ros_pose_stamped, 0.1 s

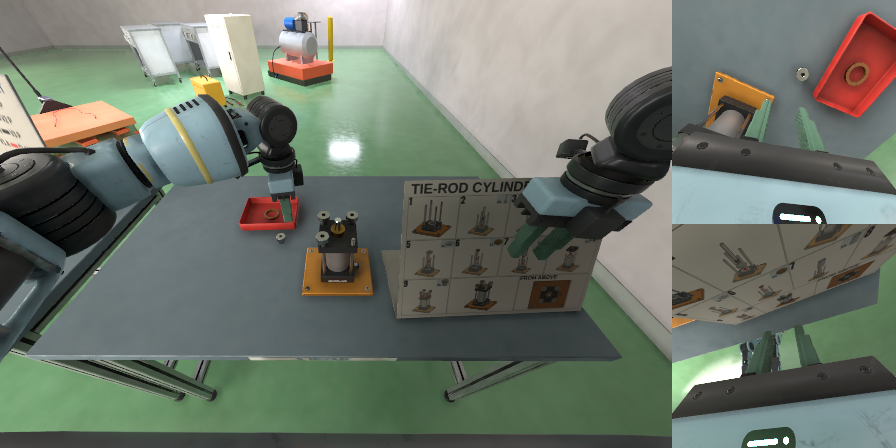R 417 -309 220, 1 1 -100, -9 -100 -1, 30. L 596 120 144, -1 2 -100, 97 22 0, 36. Base. Head 0 45. Camera 191 1 504, 71 0 -71, 0 -100 0
right_pose: {position: {x: 0.4171, y: -0.3092, z: 0.2198}, orientation: {x: -0.999, y: 0.044, z: -0.002, w: 0.003}}
right_gripper: {position: 0.0301}
left_pose: {position: {x: 0.5958, y: 0.1199, z: 0.1440}, orientation: {x: -0.624, y: -0.782, z: -0.005, w: 0.008}}
left_gripper: {position: 0.0356}
base: {forward: 0.0000, left: 0.0000, turn_left: 0.000}
head: {pan: 0.005, tilt: 0.786}

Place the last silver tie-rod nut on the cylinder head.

right_pose: {position: {x: 0.4172, y: -0.3094, z: 0.2201}, orientation: {x: -0.999, y: 0.045, z: -0.003, w: 0.003}}
left_pose: {position: {x: 0.6114, y: 0.1478, z: 0.1111}, orientation: {x: -0.454, y: -0.891, z: -0.003, w: 0.003}}
base: {forward: 0.0001, left: -0.0001, turn_left: 0.000}
